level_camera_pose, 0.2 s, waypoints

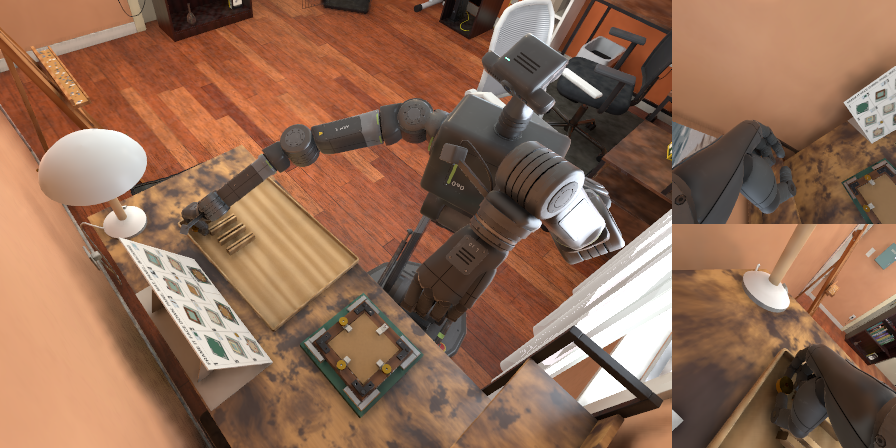R -365 1141 781, 0 100 -1, -81 1 59, 9, tips 17 29 106, 18 63 108, 7 43 69, -10 40 61, -21 40 55. L 174 524 259, 0 100 0, 75 0 66, 6, tips 17 -32 106, 18 -62 108, 6 -43 74, -10 -41 66, -22 -39 59. Base. Camera 1145, 7 81 59, 100 -8 0
R409785445500600499419501559009t500500500i500500500m500500500r500500500l500500500 L544631315500600500575500566006t500500500i500500500m500500500r500500500l500500500 B500500500

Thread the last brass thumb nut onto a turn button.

R409785445500600499419501559000t500505498i501493497m500500498r500500498l500500498 Lt500500501
